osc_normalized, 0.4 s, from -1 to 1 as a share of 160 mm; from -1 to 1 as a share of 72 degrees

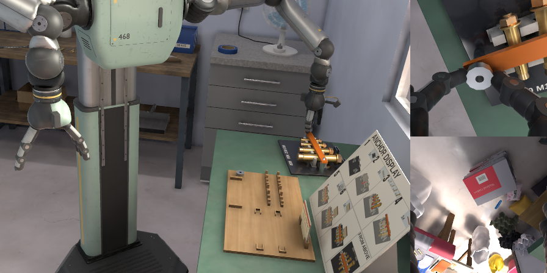R 381 -358 249, 0 0 -100, 0 100 0, 126, tips 0 -75 145, 23 74 147, 0 74 147, -23 74 147. L 282 664 80, 0 0 -100, 52 -86 0, 21, tips 0 21 145, 23 -78 145, 0 -17 146, -23 -77 145. Camera 1330 -634 788, -72 54 -44, 57 82 8

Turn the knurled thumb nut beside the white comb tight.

[0.000, 0.000, 0.000, 0.000, 0.000, 0.000, -1.00, 0.000, 0.000, 0.000, 0.000, 0.000, 0.000, 0.000, 0.000, 0.000, 0.000, 0.000, 0.000, -0.004, -0.001, 0.003, 0.001, -0.003, 0.018, 0.65, 0.000, 0.064, 0.018, 0.000, 0.000, 0.000, 0.000, -0.104, 0.038, 0.000, 0.000, 0.000]
